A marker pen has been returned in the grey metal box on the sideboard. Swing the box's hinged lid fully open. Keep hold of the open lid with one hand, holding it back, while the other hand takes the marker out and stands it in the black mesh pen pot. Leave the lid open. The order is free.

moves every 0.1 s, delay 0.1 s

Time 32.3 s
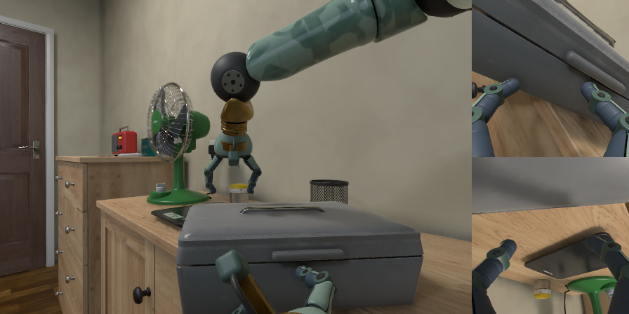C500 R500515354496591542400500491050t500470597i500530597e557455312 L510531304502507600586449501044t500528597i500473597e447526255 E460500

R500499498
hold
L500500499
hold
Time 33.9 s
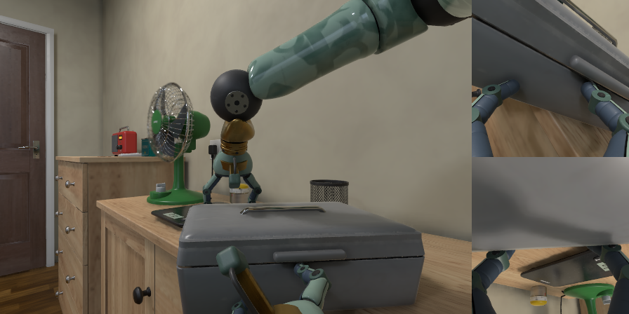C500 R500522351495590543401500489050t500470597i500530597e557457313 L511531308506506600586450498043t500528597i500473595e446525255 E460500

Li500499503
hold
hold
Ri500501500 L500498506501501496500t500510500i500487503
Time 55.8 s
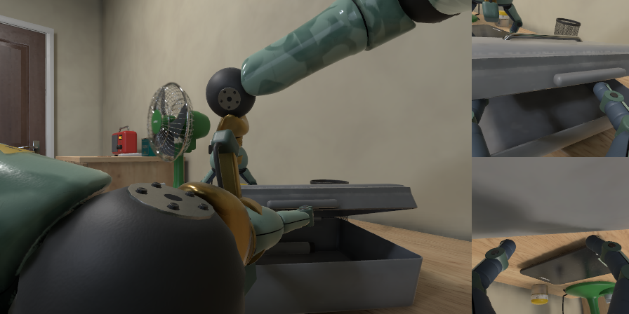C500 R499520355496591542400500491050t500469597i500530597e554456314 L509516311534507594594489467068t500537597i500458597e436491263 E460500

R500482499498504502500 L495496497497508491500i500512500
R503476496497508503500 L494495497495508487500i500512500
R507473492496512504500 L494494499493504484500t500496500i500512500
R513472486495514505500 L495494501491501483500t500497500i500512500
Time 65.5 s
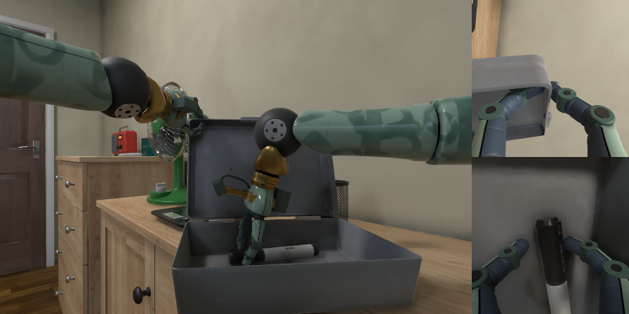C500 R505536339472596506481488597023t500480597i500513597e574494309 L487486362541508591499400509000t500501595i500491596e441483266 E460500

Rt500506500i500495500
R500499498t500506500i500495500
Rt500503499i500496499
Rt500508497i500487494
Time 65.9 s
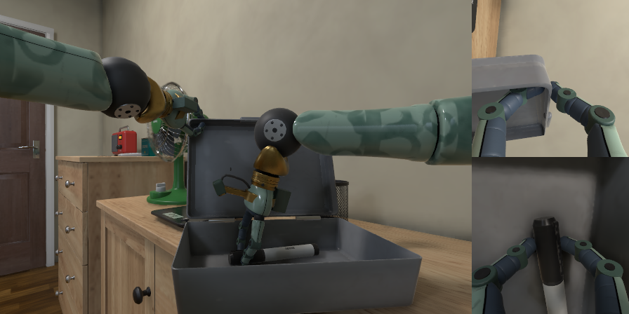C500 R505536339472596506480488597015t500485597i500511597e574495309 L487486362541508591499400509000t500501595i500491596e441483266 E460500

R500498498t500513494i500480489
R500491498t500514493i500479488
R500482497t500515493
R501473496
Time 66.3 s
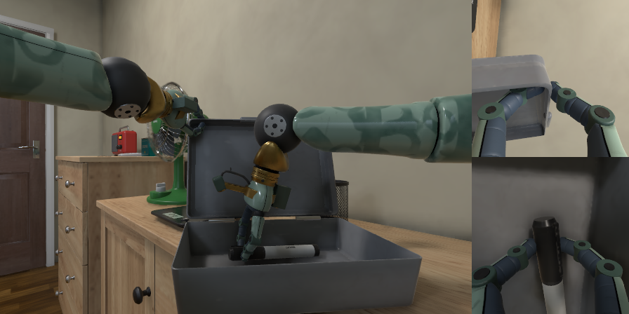C500 R505533339472596506480488597012t500486596i500509596e574494309 L487486362541508591499400509000t500501595i500491596e441483266 E460500

R501468495t500514494i500479489
R500467495
R500470495
R501481496
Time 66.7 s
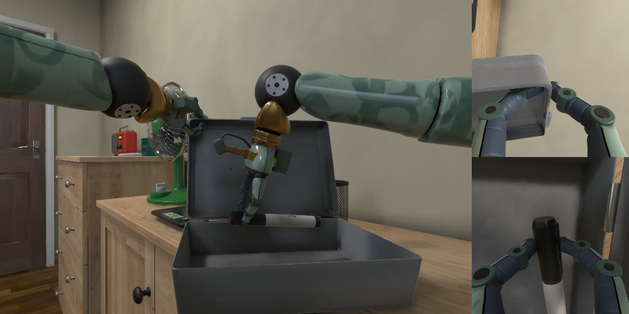C500 R505520338472596506480488597012t500486596i500509596e573492310 L487486362541508591499400509000t500501595i500491596e441483266 E460500

hold
Li500521488
hold
R501497500
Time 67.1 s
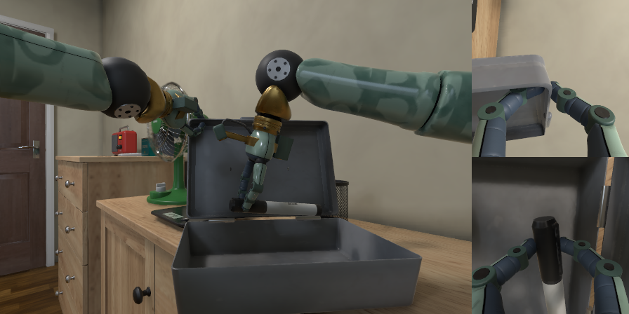C500 R505517337472596506480488597012t500486596i500509597e573492310 L487486362541508591499400509000t500501595i500491596e441483266 E460500

R508486504501502503500
R516474509501505505500
R522465512501506506500
R525461515502507507500
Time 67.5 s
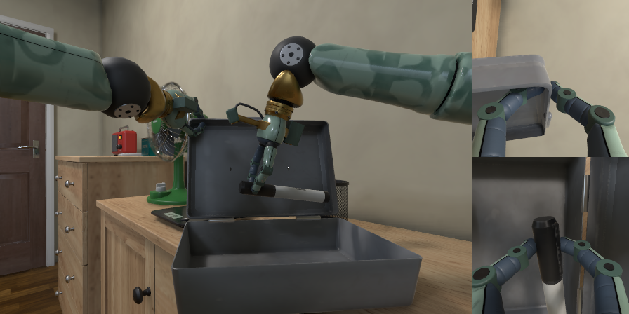C500 R509510341468594508485486598012t500486596i500509597e576488308 L487486362541508591499400509000t500501595i500491596e441483266 E460500

R526460516502507508500
R527460516502507509500
R527460516502508509500
R528461517502508509500e500502501
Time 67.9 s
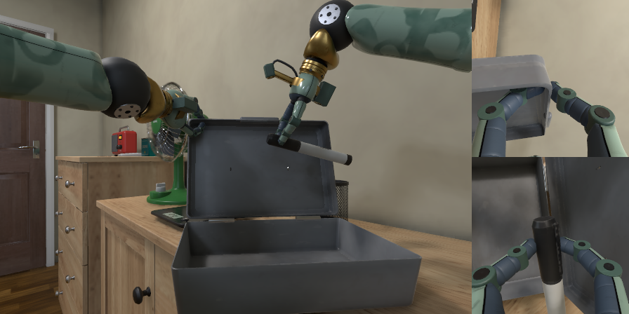C500 R519495347459590514496483598012t500486596i500509597e581479302 L487486362541508591499400509000t500501595i500491596e441483266 E460500

R528463519502509510500
R528465521503510511500
R528470523504510512500
R526475524504510513500
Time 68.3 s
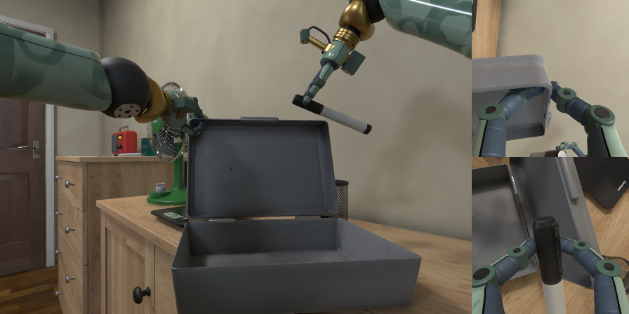C500 R531479357448582523512480597012t500486596i500509597e581480303 L487486362541508591499400509000t500501595i500491596e441483266 E460500

R522482525504510513500
R518490525504510514500
R514497525504511514500
R511501524504511514500
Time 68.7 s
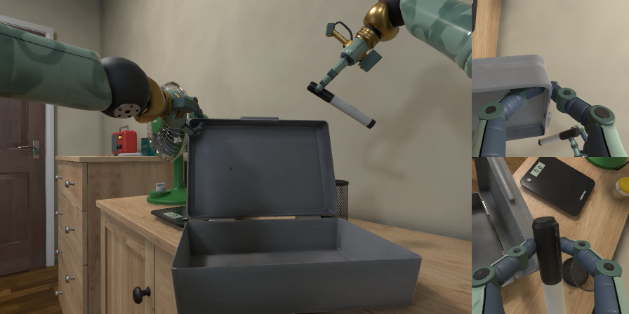C500 R541471370436567537533480592012t500486596i500509597e577483307 L487486362541508591499400509000t500501595i500491596e441483266 E460500

R507505523504510514500
R506508523504510514500
R505510522503510514500
R505512520503510514500
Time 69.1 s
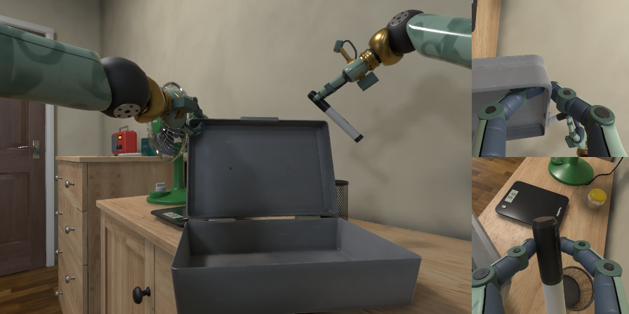C500 R544473382430550551550484585012t500486596i500509597e580480304 L487486362541508591499400509000t500501595i500491596e441483266 E460500

R504513519503511514500
R504512519503511514500
R503512518503511514500
R502514518503511514500
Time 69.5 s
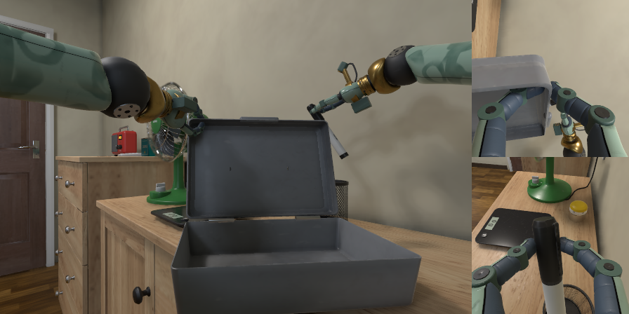C500 R546478392430533564566493575012t500486596i500509597e581480302 L487486362541508591499400509000t500501595i500491596e441483266 E460500

R502514517503511514500
R502512515502510513500
R502507507501506508500
hold
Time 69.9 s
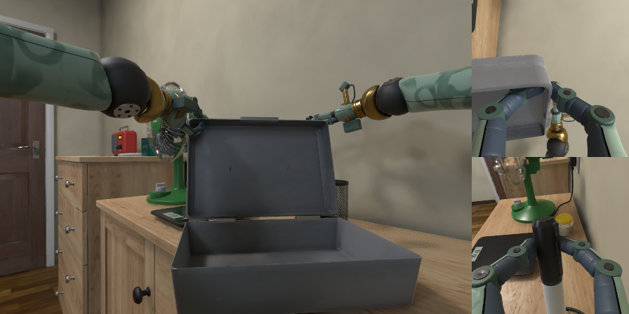C500 R547484400436518575577505564012t500486596i500509597e580482304 L487486362541508591499400509000t500501595i500491596e441483265 E460500

R500499497
hold
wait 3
R500499496
hold
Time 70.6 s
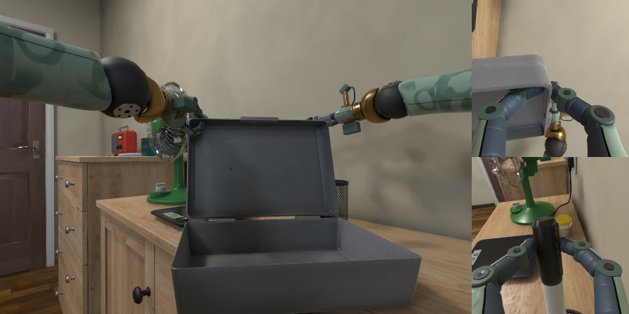C500 R548484400436518575577506564012t500486596i500509597e580483304 L487486362541508591499400509000t500501595i500491596e441483266 E460500

hold
hold
R505508499
R509516500
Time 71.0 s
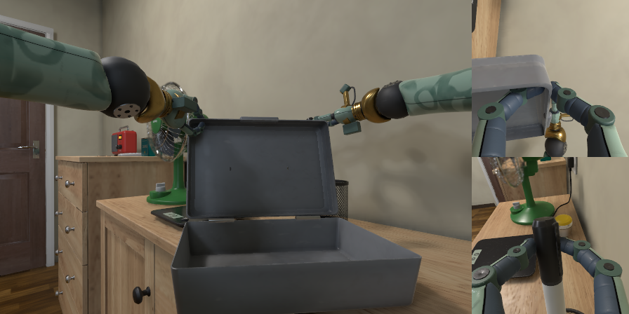C500 R548485400436517575577505564012t500486596i500509597e580482304 L487486362541508591499400509000t500501595i500491596e441483266 E460500

R507515499
R503510497
R502508496
R502508495
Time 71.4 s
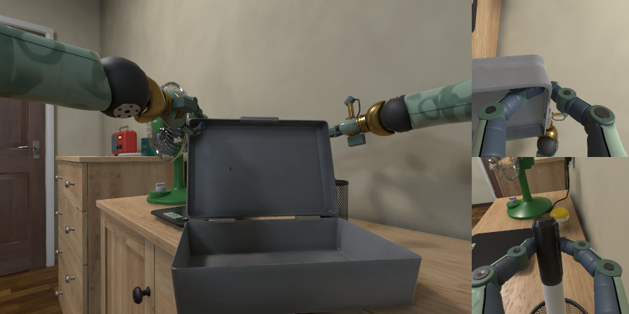C500 R550491400436518575577505564012t500486596i500509597e580483304 L487486362541508591499400509000t500501595i500491596e441483265 E460500

R501507496
R501507496
R501508496
R501508496
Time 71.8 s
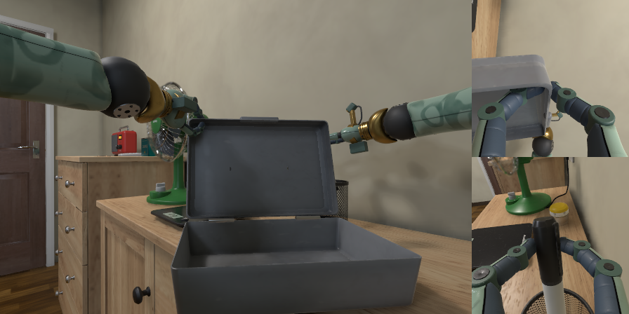C500 R551495399436518575577506564012t500486596i500509597e581485303 L487486362541508591499400509000t500501595i500491596e441483266 E460500

R501510496
R502512496 Lt500493496i500521487
R502512496
R502512495
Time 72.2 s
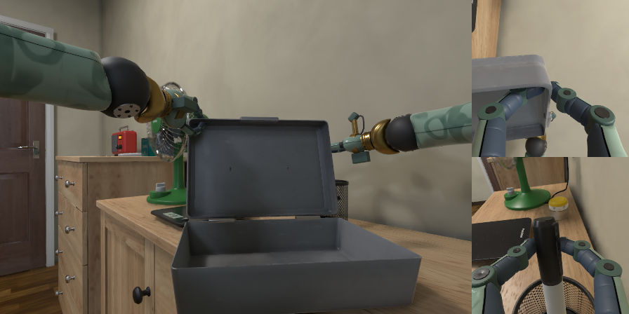C500 R552500399436518575577505564012t500486596i500509597e581488302 L487486362541508591499400509000t500502595i500491596e441483266 E460500

R502514494
R502517493t500514495i500479488
R502516493
R501512493
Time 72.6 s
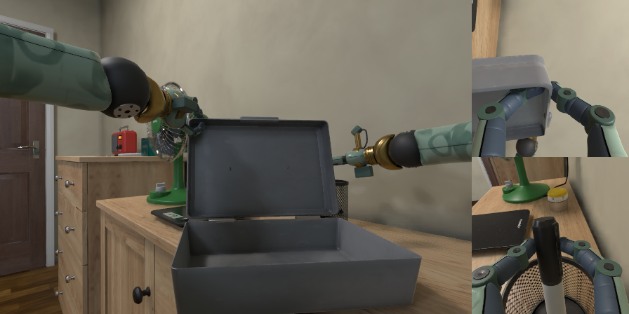C500 R553508397436517575577505564012t500486596i500509596e582493301 L487486362541508591499400509000t500502595i500491596e440483266 E460500

R501506494
hold
R500498496
hold
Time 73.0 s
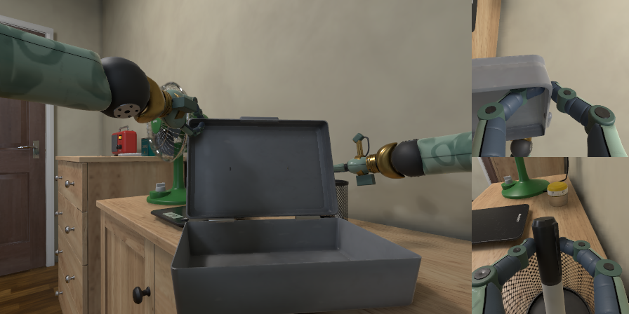C500 R553511397436517575577505564012t500486597i500509596e582496301 L487486362541508591499400509000t500502595i500491596e440483266 E460500

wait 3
Rt500509497i500487494
Rt500502499i500498499
Rt500498500i500502500
Rt500496500i500504500
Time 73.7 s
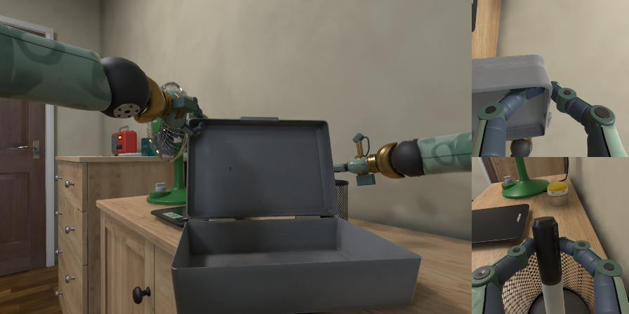C500 R553511396436518575577505564013t500485597i500509597e582496301 L487486362541508591499400509000t500502595i500491596e440483266 E460500

Rt500493500i500509500
Rt500488500i500515500
Rt500493499i500512500
hold
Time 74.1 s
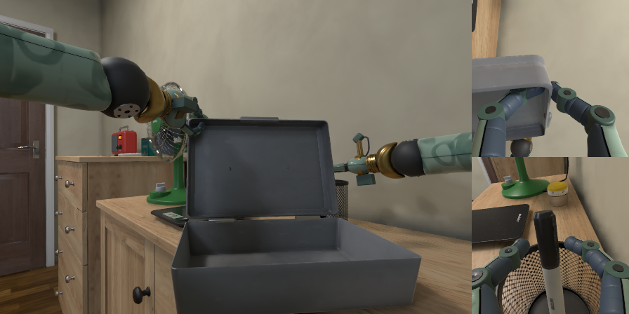C500 R553510396436518575577505564029t500478597i500518597e582496301 L487486362541508591499400509000t500502595i500491596e440483266 E460500

hold
hold
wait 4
R502498495
R507497490
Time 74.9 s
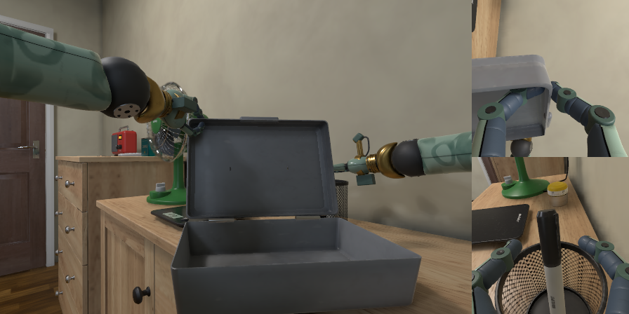C500 R553510396436518575577505564040t500474596i500525597e582496301 L487486362541508591499400509000t500502595i500491596e441483266 E460500

R510494483
R509488476
R508483473
R507482473
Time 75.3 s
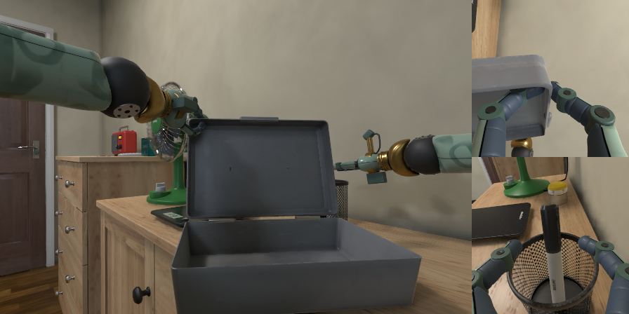C500 R557508391436518575577506564040t500474596i500525597e586498295 L487486362541508591499400509000t500502595i500491596e440483265 E460500

R506482475
R505484478
R504488483
R502493490
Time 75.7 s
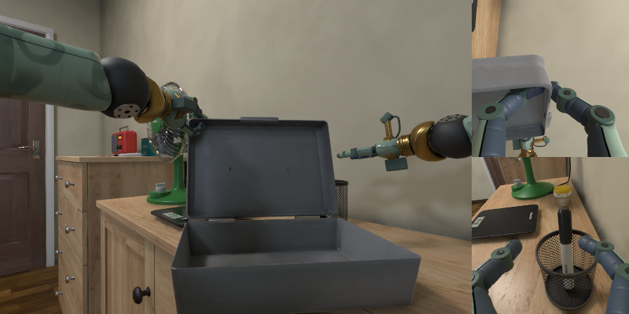C500 R560502381436518575577505564040t500474596i500525597e591498285 L487486362541508591499400509000t500502595i500491596e440483266 E460500

hold
hold
hold
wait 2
R500499500
